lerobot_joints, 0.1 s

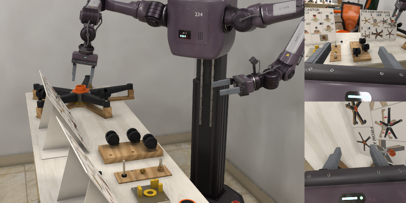R joints 129 71 -133 112 -79 -1 -90, 445 -390 243, 13 -12 -98, 59 -79 18, 66. L joints 6 108 -68 129 41 31 -116, 380 241 279, 61 -78 -15, -79 -62 -2, 110. Torso joints 756. Base. Camera 1846 833 735, -81 -49 -31, -52 85 0
{"right_j1.pos": 128.9, "right_j2.pos": 71.1, "right_j3.pos": -132.7, "right_j4.pos": 111.8, "right_j5.pos": -78.8, "right_j6.pos": -1.3, "right_j7.pos": -89.6, "right_grip.pos": 60, "left_j1.pos": 6.3, "left_j2.pos": 108.3, "left_j3.pos": -68.1, "left_j4.pos": 128.7, "left_j5.pos": 41.3, "left_j6.pos": 31.1, "left_j7.pos": -115.9, "left_grip.pos": 100, "t1.pos": 755.7, "forward.pos": 0.0, "left.pos": 0.0, "turn_left.pos": 0.0}

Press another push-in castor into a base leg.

{"right_j1.pos": 124.7, "right_j2.pos": 63.1, "right_j3.pos": -131.0, "right_j4.pos": 115.2, "right_j5.pos": -72.8, "right_j6.pos": -1.1, "right_j7.pos": -96.9, "right_grip.pos": 60, "left_j1.pos": 6.2, "left_j2.pos": 108.1, "left_j3.pos": -68.1, "left_j4.pos": 128.6, "left_j5.pos": 41.3, "left_j6.pos": 31.1, "left_j7.pos": -116.0, "left_grip.pos": 100, "t1.pos": 756.6, "forward.pos": 0.1, "left.pos": 0.2, "turn_left.pos": 0.0}
